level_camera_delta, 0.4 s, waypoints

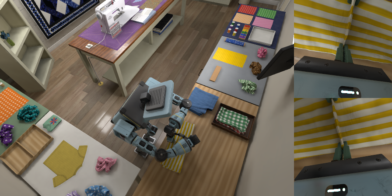R 244 1548 503, -21 97 10, 41 0 91, 5. L 132 1546 554, 22 97 -11, -42 0 -91, 3. Base. Camera 1576, -6 82 56, 100 8 0

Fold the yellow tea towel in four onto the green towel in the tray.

R500495500500500499501 L500495500500500500497 B500500500
